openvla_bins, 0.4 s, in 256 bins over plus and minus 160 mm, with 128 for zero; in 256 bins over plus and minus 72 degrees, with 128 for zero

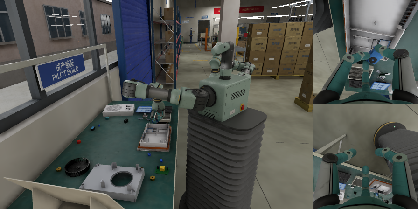R 474 -119 1630, 3 93 37, -19 36 -91, 53, tips 0 -34 147, 30 17 147, -30 17 147. L 17 110 1405, 7 91 42, -84 28 -47, 31, tips 0 33 146, -4 2 140, -29 -16 147. Base. Camera 1545, -3 -93 -36

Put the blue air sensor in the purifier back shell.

128 128 128 128 128 128 94 128 128 128 128 128 128 128 128 128 128 128 128 128 128 128 28 128 128 128 128 128 128 128 128 128 170 92 148
